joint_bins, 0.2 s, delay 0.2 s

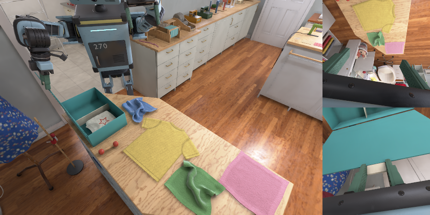R joints 126 22 -110 58 97 -94 88, 618 -257 368, 17 -25 -95, 83 55 0, 40. L joints 125 16 -54 52 58 -115 35, 590 230 596, 48 9 -87, -17 98 1, 110. Torso joints 503. Base. Camera 1327 141 818, -70 15 -70, 21 98 0

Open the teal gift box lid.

126 127 128 121 127 129 123 86 128 128 128 129 128 128 128 255 128 128 128 128
